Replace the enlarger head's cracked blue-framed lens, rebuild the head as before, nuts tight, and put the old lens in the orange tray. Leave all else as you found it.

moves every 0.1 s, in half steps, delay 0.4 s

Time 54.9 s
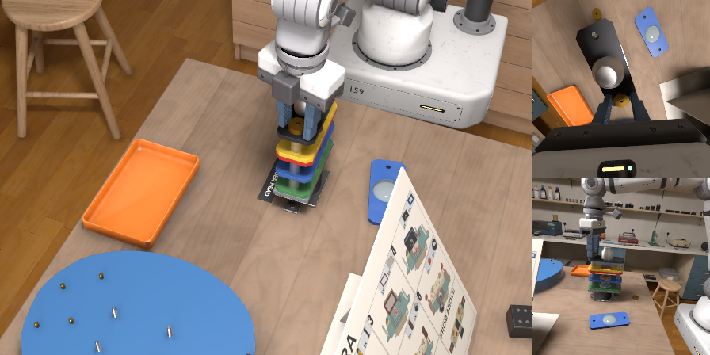C550 R513705450500600500580500440033e549637523

hold
R496500495500548500500
R496500495500594500500
R499500496500612500500
R499500496500612500500
R496498495499614498500
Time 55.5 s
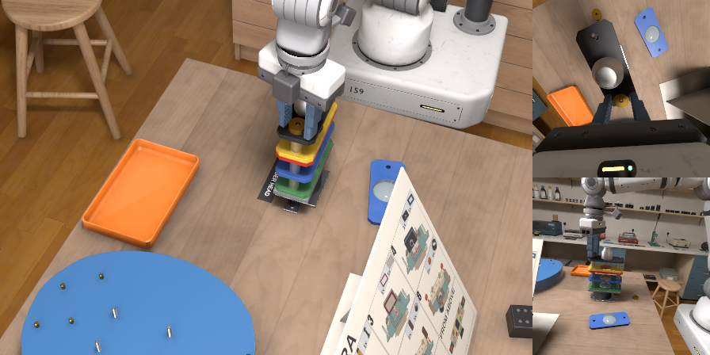C550 R513704450500600500580500440033e550637523

R496500495501614498500
R497500497502614499500
R498500494502612499500
R498498494500612500500
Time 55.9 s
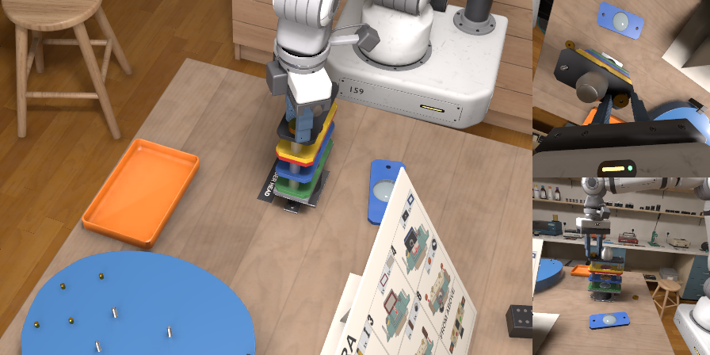C550 R513705450499600500516500401033e550637523

R496500495500614500500
R497500497500614500500
R497500497499614498500
R498500494499614498500
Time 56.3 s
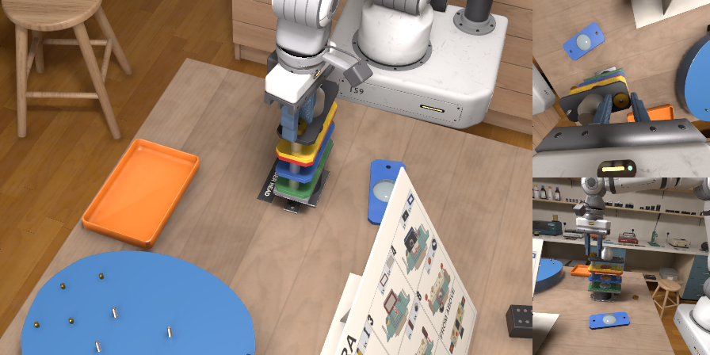C550 R513705450500600500437500422033e550637523

R498500494502614499500
R499500496502612499500
R497500497499612498500
R497498497499614498500
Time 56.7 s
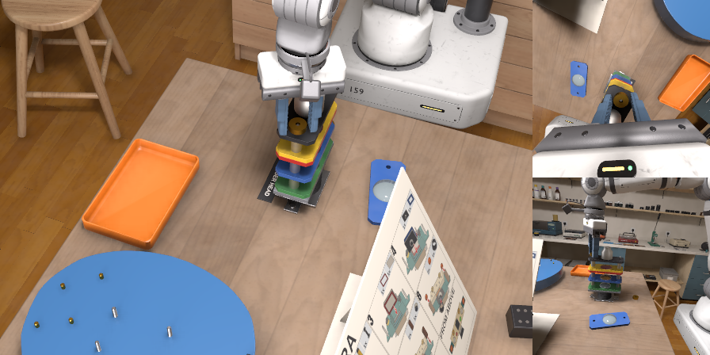C550 R513705450500600500400500496033e550637523

R496498495502614499500
R498500494502614499500
R498500494500612500500
R497500497500612500500
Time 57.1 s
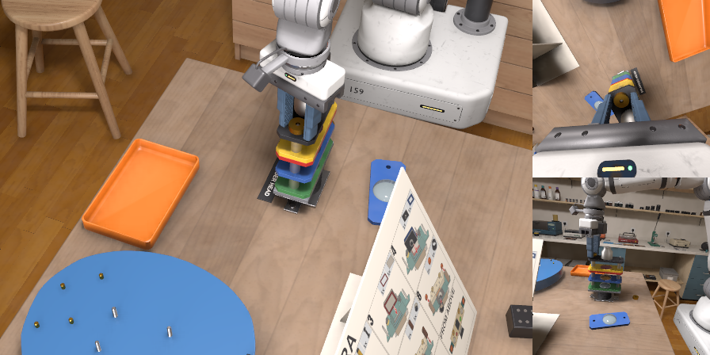C550 R513705450500600500430500572033e550637523

R496500495500614500500
R496500495500614500500
R498500494500614500500
R499500496499614498500
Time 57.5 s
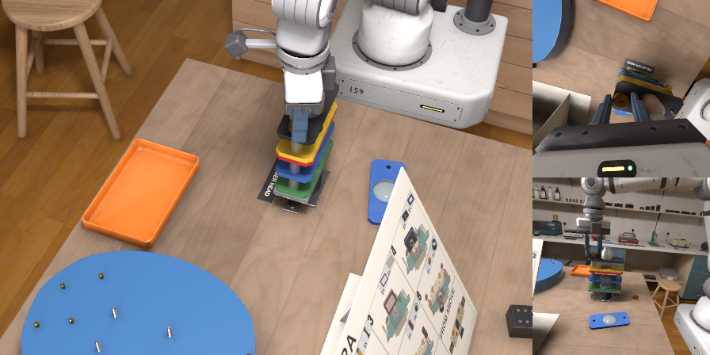C550 R513705450500600501498499600033e550637523

R497500497499606498467
R497498497500566500500
hold
hold
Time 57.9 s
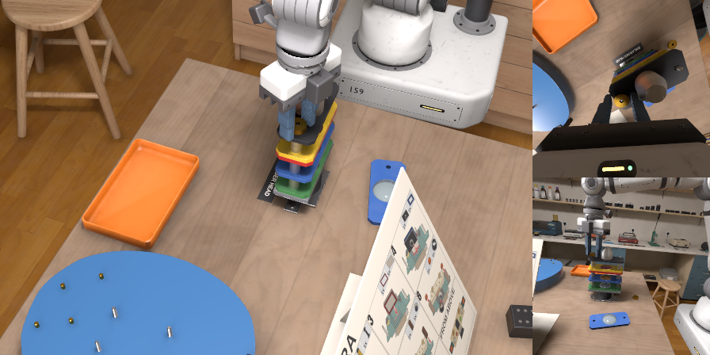C550 R513705450499600500580500560033e550637523

R496500495500500500500
hold
hold
hold
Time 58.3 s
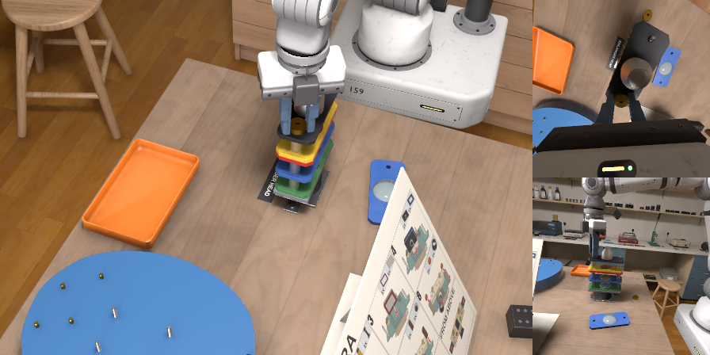C550 R513705450500600500599500514024e550637523

R496500495500454500500
R496500495500406500500
R498500494500388500500
R498500494500386500500
R498500494500386500500
